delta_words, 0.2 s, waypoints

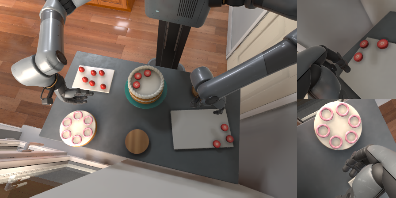R -260 587 213, 73 67 12, -66 74 -10, 49, tips 17 14 124, 27 80 124, 6 80 124, -16 80 121. L 281 674 189, 0 100 1, -93 -1 35, 35, tips 16 -11 123, 27 -81 125, 6 -44 74, -13 -40 66. Base. Camera 1614, 0 95 33, 100 0 0

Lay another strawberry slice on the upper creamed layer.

R right 0 close 1t500500500i500500500m500501501r500501500 L right 43 down 20 near 27 tipaway 0 close 1t500500500i500501500m500500500r500500500 B500500501
